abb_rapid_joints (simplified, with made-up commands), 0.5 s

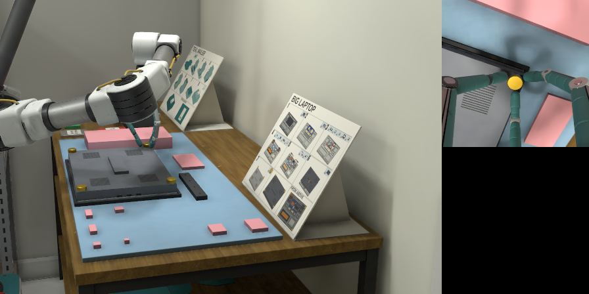R joints 131 36 -84 102 -73 103 -101, 550 -75 60, -1 0 -100, 98 -19 -1, 28, tips 0 -20 200, 17 11 199, -18 10 200. Torso joints 86. Base. Camera 228 -1886 553, 28 92 -27, 96 -29 1
MoveAbsJ [130.7,36.5,-83.9,102.3,-72.8,102.9,-100.8], v10, fine, tool0;
g_MoveTo 27.8;
Set_thumb [0.0,-20.0,199.6];
Set_index [17.3,10.5,199.3];
Set_middle [-17.9,10.2,199.8];
Set_torso [85.8];
Set_base [0.0,0.0,0.0];

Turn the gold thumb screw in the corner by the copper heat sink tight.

MoveAbsJ [129.4,36.3,-82.2,102.6,-73.8,103.8,-162.7], v20, fine, tool0;
g_MoveTo 17.5;
Set_thumb [0.0,-14.7,199.6];
Set_index [13.3,7.5,199.3];
Set_middle [-12.6,7.0,199.8];
